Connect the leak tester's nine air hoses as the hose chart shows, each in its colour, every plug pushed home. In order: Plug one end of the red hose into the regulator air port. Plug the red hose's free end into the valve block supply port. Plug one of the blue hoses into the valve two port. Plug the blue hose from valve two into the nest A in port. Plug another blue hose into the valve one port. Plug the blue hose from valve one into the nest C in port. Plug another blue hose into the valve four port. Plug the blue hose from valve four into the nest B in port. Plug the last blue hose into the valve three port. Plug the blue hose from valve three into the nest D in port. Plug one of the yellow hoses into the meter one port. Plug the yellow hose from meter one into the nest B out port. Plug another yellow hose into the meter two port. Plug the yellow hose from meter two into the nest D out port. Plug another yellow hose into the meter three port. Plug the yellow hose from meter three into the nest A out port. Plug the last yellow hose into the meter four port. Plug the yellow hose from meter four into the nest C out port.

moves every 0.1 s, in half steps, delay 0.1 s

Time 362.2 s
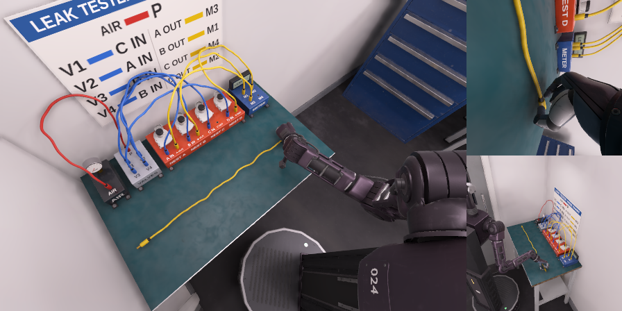C564 R561680364553574541440500580010t514523590i514556592m505536563r492534555l482533550e605638288

hold
hold
R499502498t501504500i501495500
R499504498
Ri501495500
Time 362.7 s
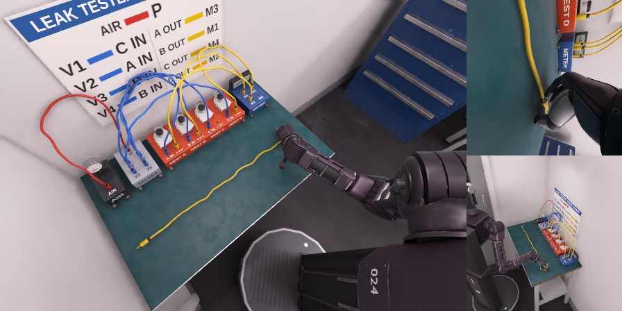C564 R561680364553574541439499580008t514525590i515554592m505536563r492534555l482533550e605637288

Rt500503500i500495500
Ri501494500
hold
Rt500497500i501494500
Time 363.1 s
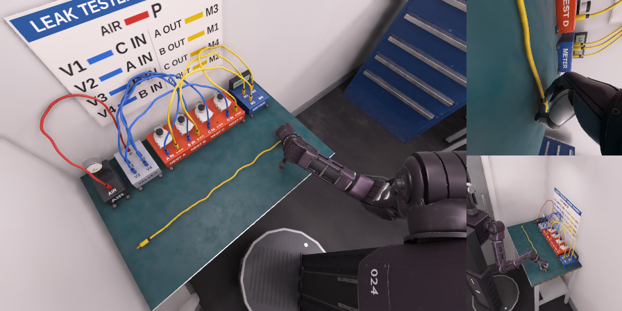C564 R560680364553574541439499579004t514528591i515551592m505536563r492534555l482533550e605637288

Rt501502498i501495497m500500499
Rt502512493i503487492m500500498r500500498l500501498
Rt503521487i504482486m500500497l501500498
Rt503521488i504481487m500500497r500500497l501500498
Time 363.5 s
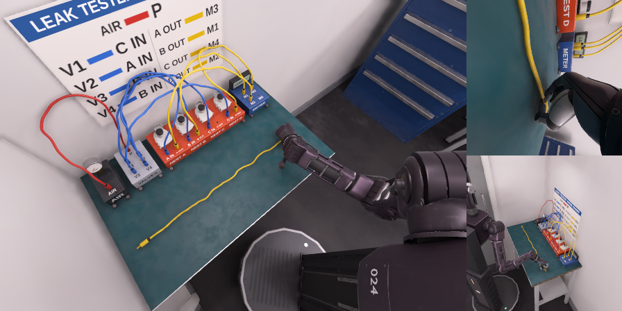C564 R561681364553574541439499580003t515528590i515549591m505536561r492534554l482533548e605637288

Rt503522487i505480486m500500497l501501498
Rm500500497r500500498l501500498
Rr500500498l500500498
Rm500500498r500500498l501498500
hold
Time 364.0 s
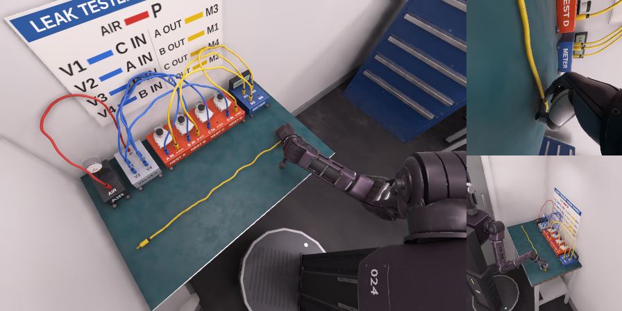C564 R561680364553574541439499580002t514528590i515549592m505536557r492534551l483533546e605637288

hold
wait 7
R500476500
R498450501498504501500
R495434509496516506500
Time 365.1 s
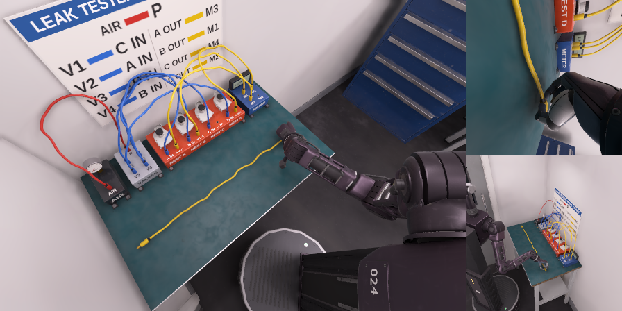C564 R561677364553574540440500580002t515528590i515549592m505536556r492534551l483532547e606637289

R491436515494528511500e457514513
R488444521495532513500e438520509
R488456521495534513500e405528489
R488462521496534515500e372530470
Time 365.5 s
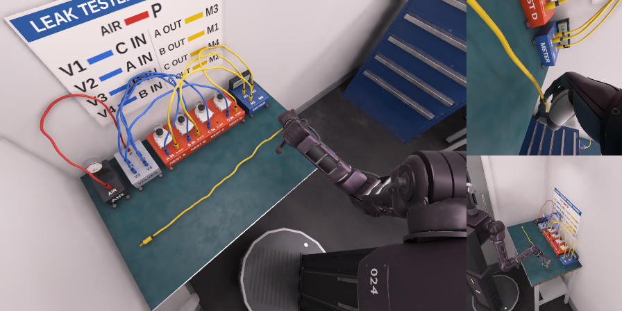C564 R559664368553581525459498591002t515528591i515549592m505536556r492534551l483532547e593641290

R489468518497534517500e360522472
R489472518498532519500e374506489
R490476522498530521500e394494504
R491480524499528522500e418486513
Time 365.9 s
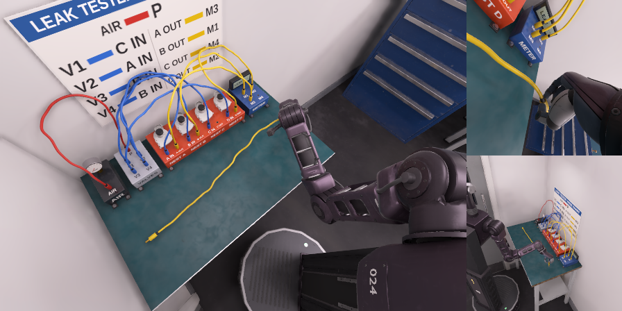C564 R557659372546588512479497598002t515528591i515549592m505536556r492534551l483532547e572644287

R489482525502528523500e434484519
R488482523503526525500e438482518
R489482525505524526500e437480516
R489486525506524528500e438476513
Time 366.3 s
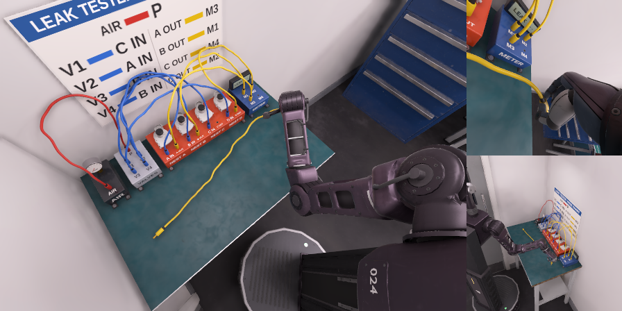C564 R554655378528596505502494600002t515528591i515549592m505536556r492534551l483532547e553639291

R489490525506524528500e440474514
R488490523507522530500e443472515
R488492523507522530500e447472513
R490492522509522529500e452470515
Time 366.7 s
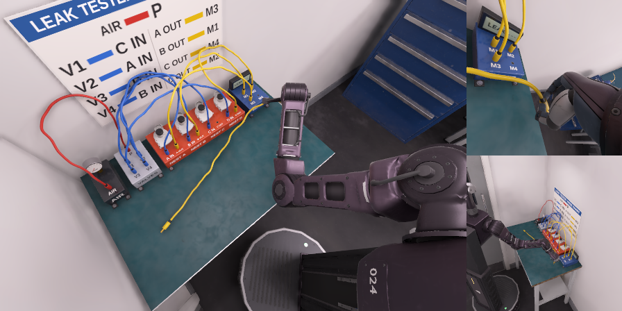C564 R551654383510599506518492598002t515528591i515549592m505536556r492534551l483532547e544635293

R490494522509520529500e465474514
R488496523510520531500
R488496523510520531500
R490498522510518531500
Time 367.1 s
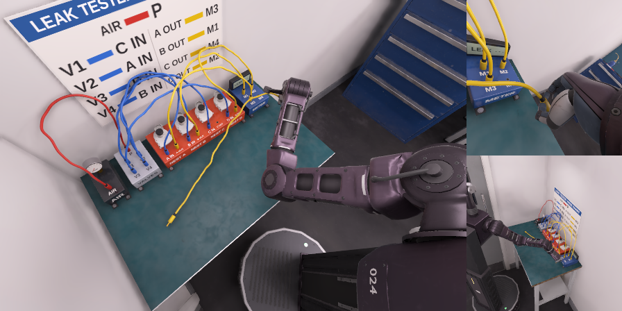C564 R548653388489599512535492593001t514529590i515549592m505536556r492534551l483532547e536630296

R490498522510518531500e502498510
R489498520511518533500
R487502519512516532500
R487504519512514532500
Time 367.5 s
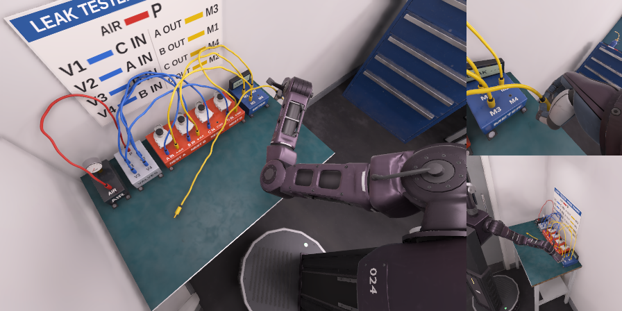C564 R545653393469593522548495588000t514530589i515549592m505536556r492534551l483532547e535628298

R487506519512512532500
R486508517515512533500
R485510516518510534500
R483516512519506533500
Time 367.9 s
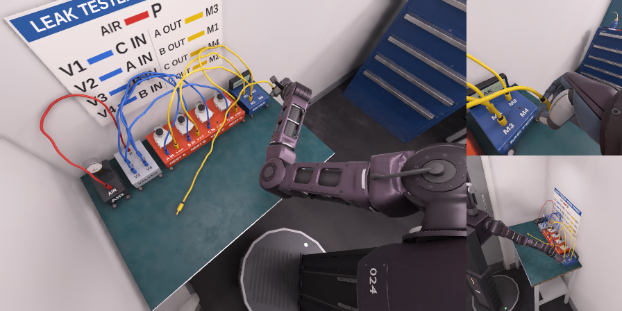C564 R542654398451580534556499583000t514530589i515549592m505536556r492534551l483532547e534628298

R485520511520502530500
R485520511520500530500
R486520508520500530500
R487516506518502525500
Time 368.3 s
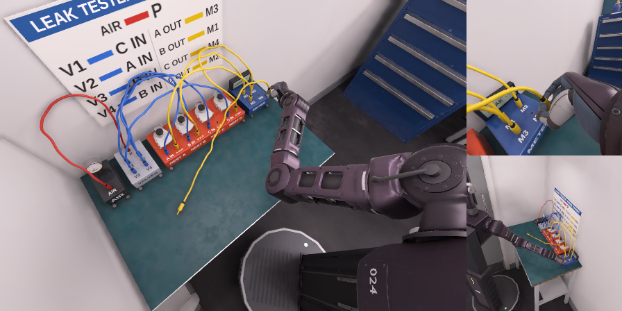C564 R538658402435562545558500582000t514530589i515549592m505536556r492534551l483532547e539631296

R491512504513502518500
R496506502507500510500
R500502500
hold
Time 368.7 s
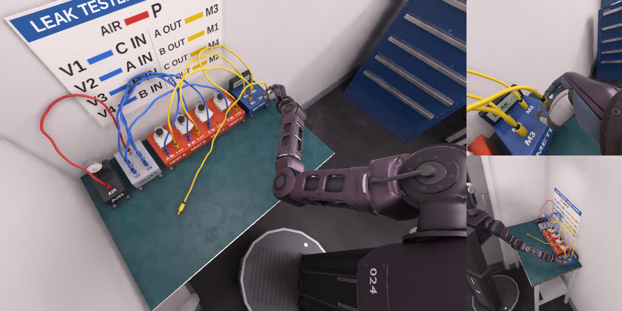C564 R536660403429550550558500581000t514530589i515549592m505536556r492534551l483532547e544635295

hold
hold
hold
R501498497
hold
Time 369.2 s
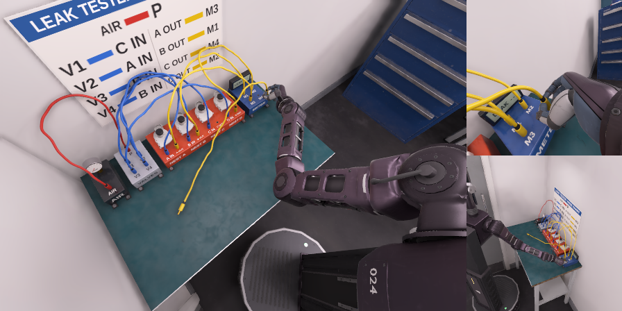C564 R536660403430550550558500581000t514530589i515549592m505536556r492534551l483532547e544635295

R501498497
hold
hold
R491500504501500502500
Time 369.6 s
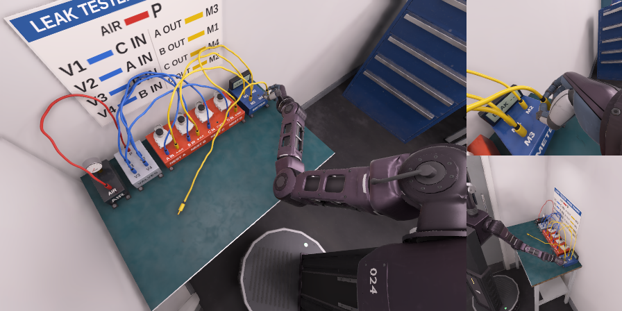C564 R536660403430550550558500581000t514530589i515549592m505536556r492534551l483532547e544635295

R481502511500500504500
R475502513500500504500
R475502513500500504500
R475504513500500504500
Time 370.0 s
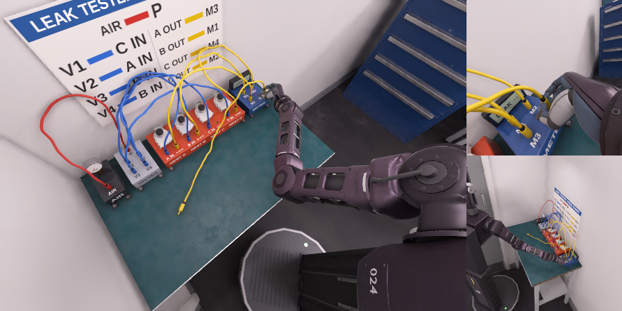C564 R532661405428549550558502581000t514530589i515549592m505536556r492534551l483532547e543633298

R477504513500500504500
R486504508499500503500
R495506502
R499508498
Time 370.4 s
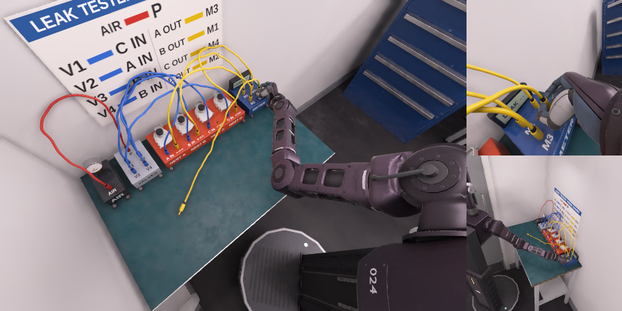C564 R529662408427547550558503582000t514530589i515549592m505536556r492534551l483532547e543632300

R501512497
R501510497
hold
hold
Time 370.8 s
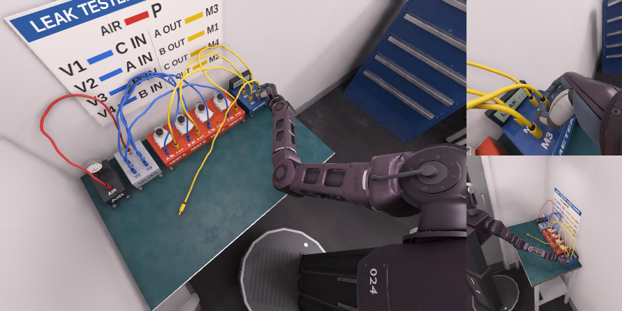C564 R528663408427547550558503581000t514530589i515549592m505536556r492534551l483532547e544632301

R503506497
R506510495502500499500
R504512494508500494500
R499514494511500491500
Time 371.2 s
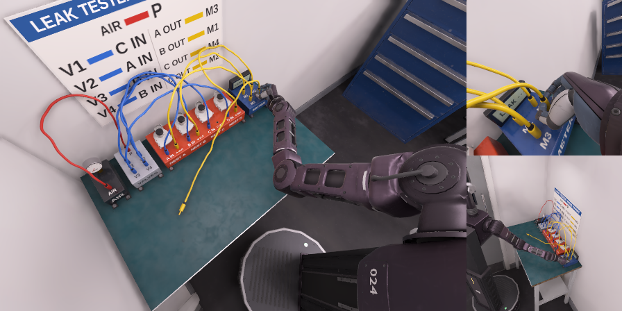C564 R529664408427547550558503581000t515530589i515549592m505536556r492534551l483532546e545633300

R498512496508500494500i503487492l499499501
R498512496504500498500l499498502
Rl498498503
hold
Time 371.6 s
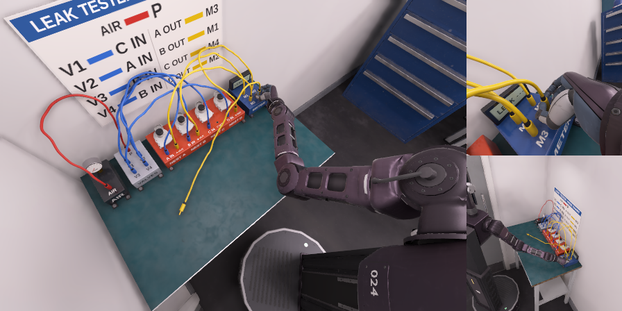C564 R529665407430547554558495581000t516531589i515550592m505536556r492534551l483530547e547634299

Rl500500502
Ri502488494l501502501
hold
Rt501514491i502491496l500501499
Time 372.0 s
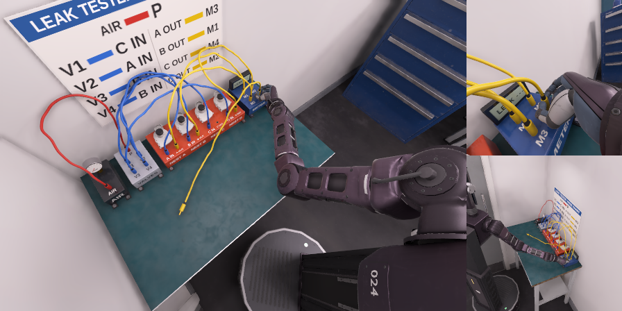C564 R529665407430547554558495581000t516531589i515550592m505536556r492534551l482529548e547635299

Rt500505498i501496499l500499500
R497506499t500498500i500500499
R497506499t499496500i499502500l500499501
Rt499495500i499503500
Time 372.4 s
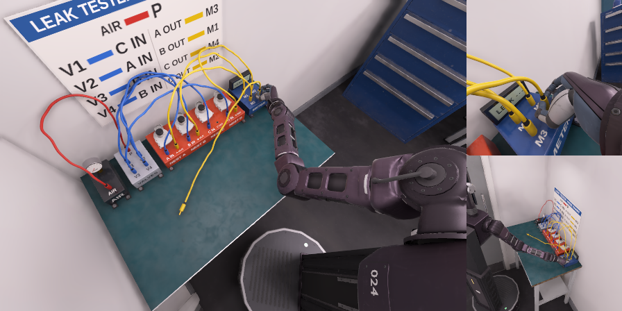C564 R529665407430547554558495581001t516531590i515552592m505536556r492534550l483529547e547635299

hold
Rt500498500l499500501
hold
hold
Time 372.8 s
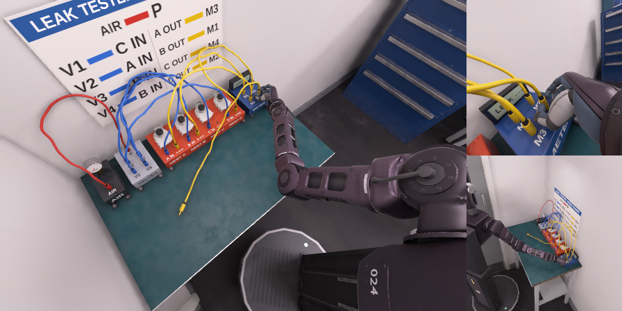C564 R530666407430547553558495581007t516526589i514555592m505536556r492534550l482529548e547635299

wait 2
R496500500
R496498500
R497496499l501501501
R497494499500498500500
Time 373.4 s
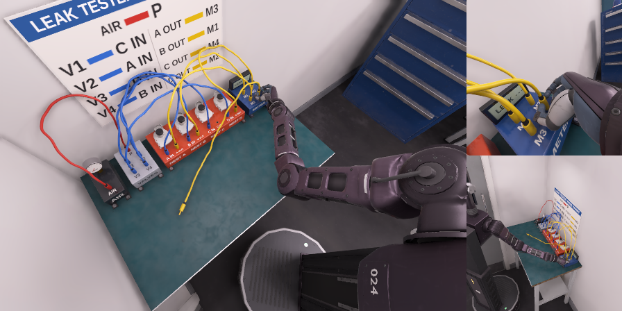C564 R530665407430547553558495581007t516526589i514555592m505536556r492534550l481529548e547635299

R497490499497498497500
R497488499492500493500
R501486497486500489500m500500501r500500501
R503486497483500488500t499500500m500500503r500500502l500501500
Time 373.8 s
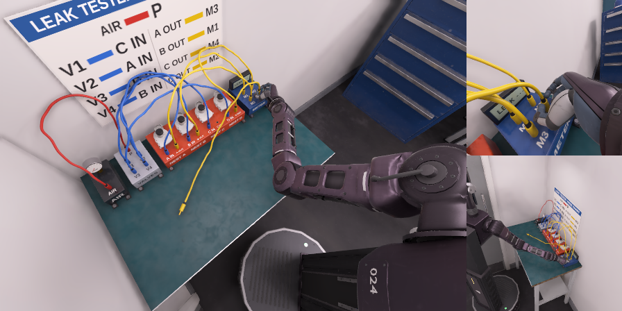C564 R529663407432553550558497582007t516526589i514555592m505536556r492534551l482530549e542632299

R503486497486500489500t499499501i500499499m500500505l500502501
R503490497490500492500r500500502
R501492497m500500503r500500502l500502501
R501496497497500497500m500500502
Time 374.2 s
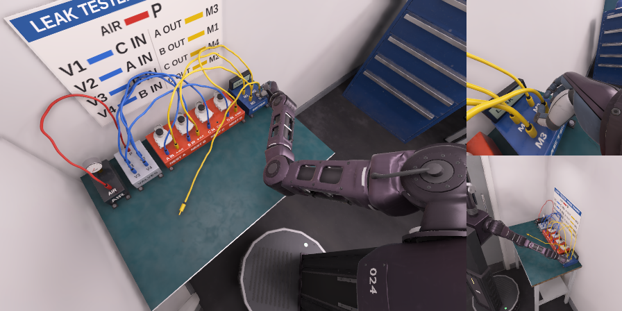C564 R530662407435561546558500582008t515525590i515554592m505536561r492534553l482531549e537629301

Rr500500502
hold
hold
R497500499503502501500
hold
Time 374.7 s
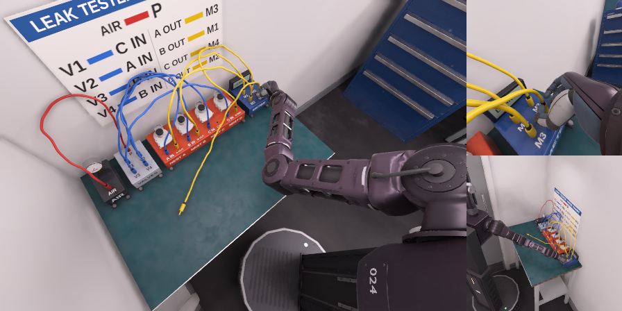C564 R530662407436562545558500582008t515525590i515554592m505536562r492534555l482532550e536628301

R497500499
hold
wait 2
Rt500505500i501495500
hold
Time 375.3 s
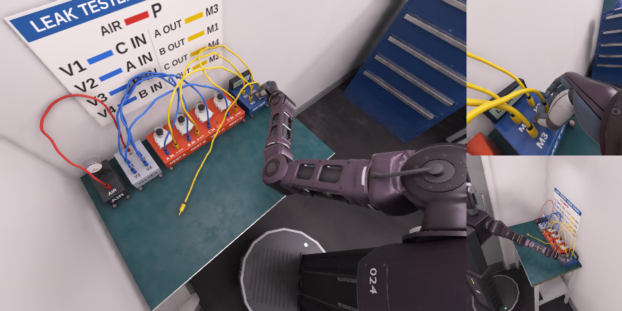C564 R530662407436561546558500581008t515525590i515554592m505536562r492534555l482532550e536628301

Ri501495500
Ri500495500
Ri500495500
Rt499497500i500495500
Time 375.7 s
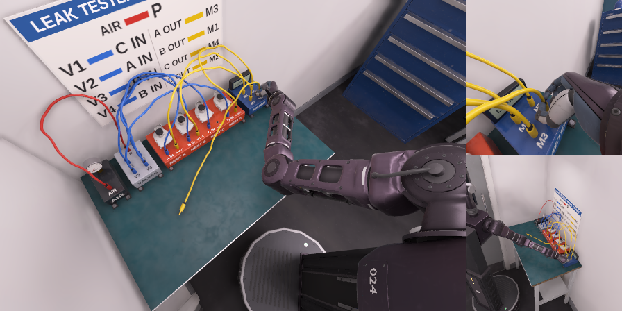C564 R530662407436561546558500581001t515529591i516549592m505536562r492534555l482532550e536628301

Rt500501499i501497499
Rt500504498i501496497m500500498r500500498l501501498
R499502498m500500497
R500504500r500500497
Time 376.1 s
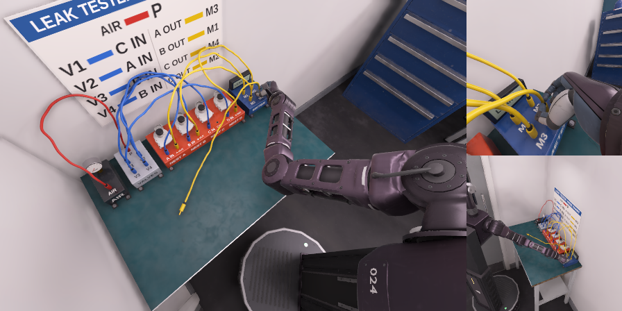C564 R530662407436561546558500581000t515528590i516546592m505536562r492534555l482533550e536628301

R500508500m500500497l500500498
R500512500m500500497r500500498l500500498
R500514500i500496499r500500498
R499518498
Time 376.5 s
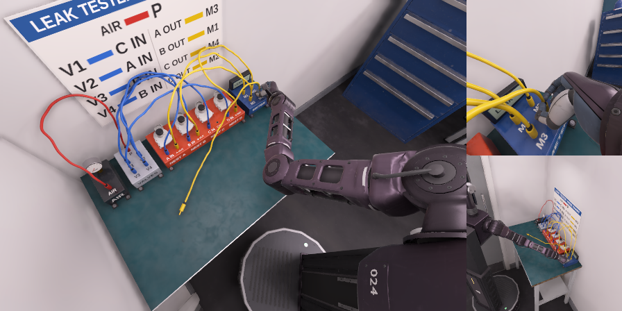C564 R530663407436561547559499581000t515529590i516546591m505536557r492534551l482533547e537628302

R499518498
R497520497m500501499r499501499l500501499
hold
hold
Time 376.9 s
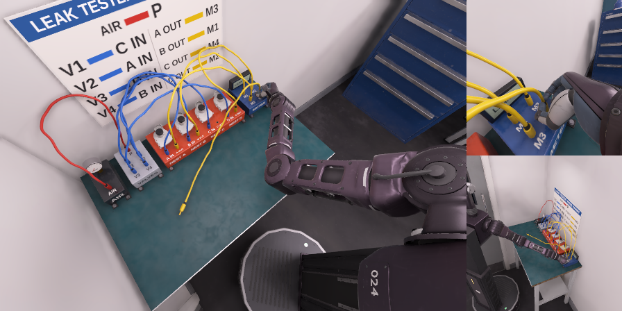C564 R530664408436561547559499581000t516529590i516546591m505536556r492534550l482533546e538629302

hold
hold
hold
R496508495t499503499i500498499
R499502494t499500500i500502500m500499502r500500502l500500501
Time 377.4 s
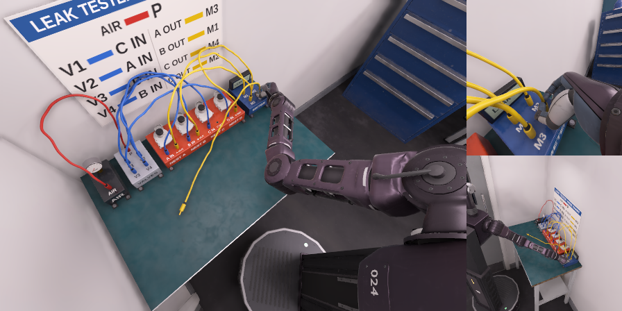C564 R530664408436561547559499581000t516529590i516546591m505537556r491534550l482534545e538628302

R514494483t499496501i499507501m500500504l500500502
R534484469t499495501i499509501r500499505l500499504
R553468456t499495501i499508501m500501503l501498503
R562456448i499504500m500500502e504516461
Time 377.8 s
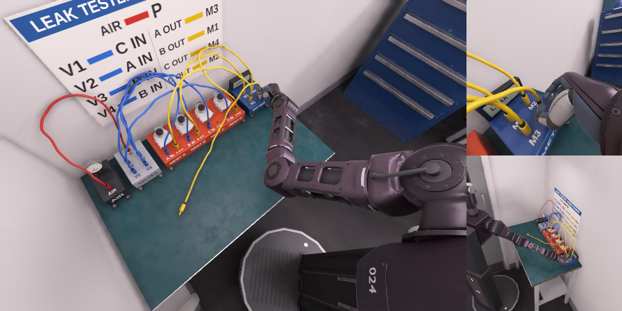C564 R535662404436561546558500581007t515525590i515553592m505537559r491534553l482534548e539631296

R558446445m500499503l500500501e501512464
R551438448l500500501
R545428453
R538420458
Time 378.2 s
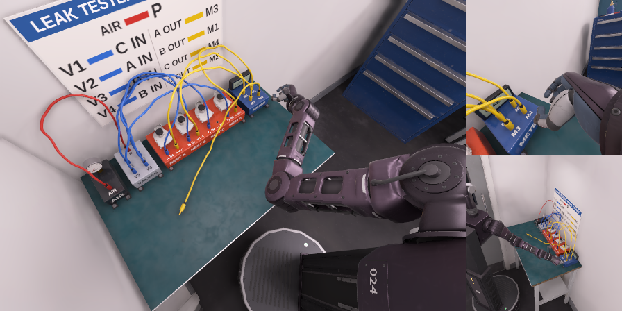C564 R546650393436561547559500581010t514523591i514556592m505536562r491533555l482533550e538633290

R534414463
R529412467
R527412468
R526414470e511498528
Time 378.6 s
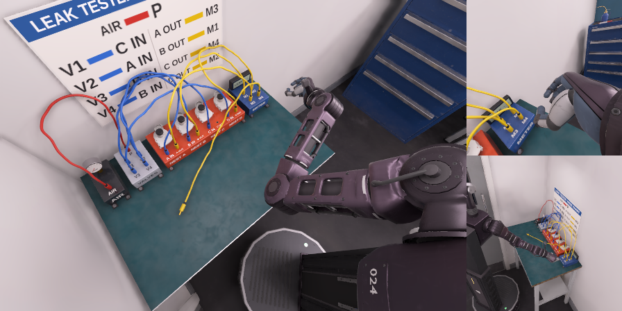C564 R552635386436561547559500581010t514523591i514556592m505536562r491533555l482533550e538633290

R525432482502502499500e587538517
R516458491502500499500e681568501
R512470492503500501500e744554505
R503482488499498503500e749512516
